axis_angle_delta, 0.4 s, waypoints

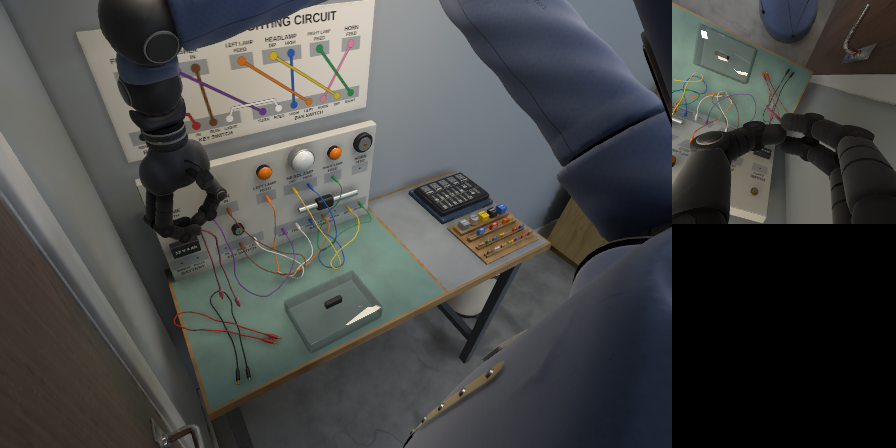R 660 128 430, 0 1 -100, -20 98 1, 0, tips 0 -9 157, 15 5 159, -15 5 159. Base. Camera 110 247 912, 57 -47 -68, -62 -79 3

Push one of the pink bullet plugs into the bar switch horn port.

position: 0.1 0.0 -0.1; rotation: -0.14 -0.15 -0.98 0.6; thumb: 0.0 0.3 -0.2; index: 0.0 -0.3 -0.2; middle: 0.0 -0.2 -0.1
base: 0.0 0.0 0.0
